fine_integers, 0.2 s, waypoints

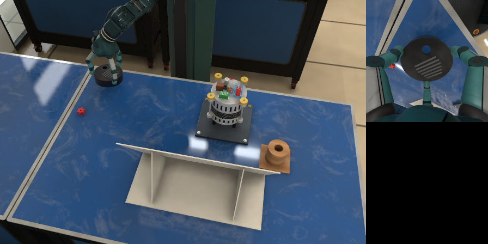R 344 126 77, 12 6 -99, -84 54 -7, 105, tips 0 -61 153, 52 30 152, -52 30 152. Base. Camera 614 1116 981, -33 -53 -78, -84 54 -1
34353,12631,7743,-14454,26347,-83,10453,0,-6140,15297,5232,3021,15205,-5187,2995,15216,0,0,0

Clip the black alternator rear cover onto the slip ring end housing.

32350,15507,10497,-10991,25864,837,8944,0,-2237,14692,29,-81,13403,-87,-5,13415,-1,-1,3
